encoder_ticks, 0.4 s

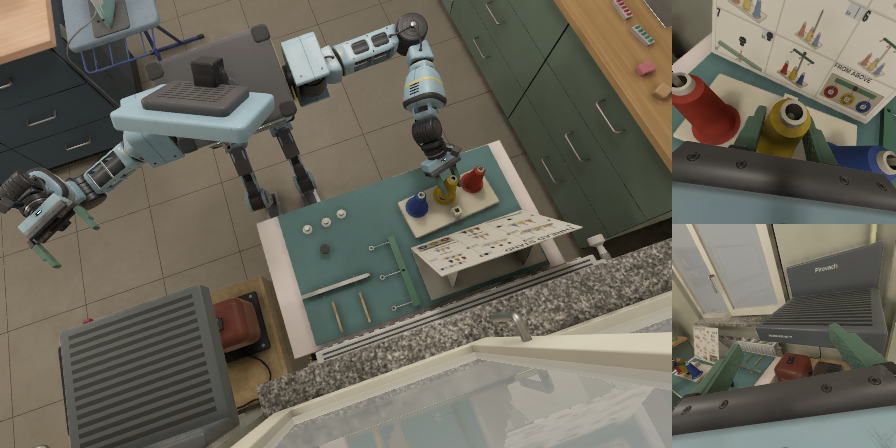R joints 41 65 53 121 -78 70 0, 418 -440 1218, 88 47 -7, 47 -88 -2, 110. L joints 108 98 -88 116 -134 39 54, 514 558 876, 76 18 -62, 23 -97 0, 45. Torso joints 333. Base. Camera 858 123 2037, -30 4 -95, 35 94 -7
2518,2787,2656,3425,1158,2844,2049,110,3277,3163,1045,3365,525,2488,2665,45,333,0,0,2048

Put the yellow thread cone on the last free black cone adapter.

2518,2786,2656,3425,1158,2844,2048,110,3255,3151,1016,3354,458,2457,2724,35,333,0,0,2048
